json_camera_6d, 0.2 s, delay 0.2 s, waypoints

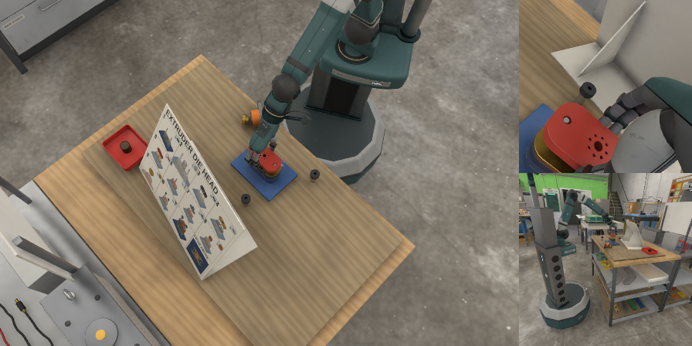R 13 -53 1337, 5 44 90, -70 66 -28, 50, tips 17 14 125, 21 78 126, 4 78 125. Base. Camera 2137, 1 -39 -92
{"arm": {"position": [0.013, -0.053, 1.337], "rotation": [0.713, 0.611, -0.344, -0.699, 0.656, -0.284], "gripper": 0.050, "thumb": [0.017, 0.014, 0.125], "index": [0.021, 0.078, 0.126], "middle": [0.004, 0.078, 0.125]}, "base": [0.000, 0.000, 0.000]}

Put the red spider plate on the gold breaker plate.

{"arm": {"position": [0.014, -0.052, 1.339], "rotation": [0.715, 0.607, -0.347, -0.697, 0.655, -0.291], "gripper": 0.035, "thumb": [0.015, 0.051, 0.115], "index": [0.020, 0.055, 0.121], "middle": [0.004, 0.065, 0.122]}, "base": [0.000, 0.000, 0.000]}
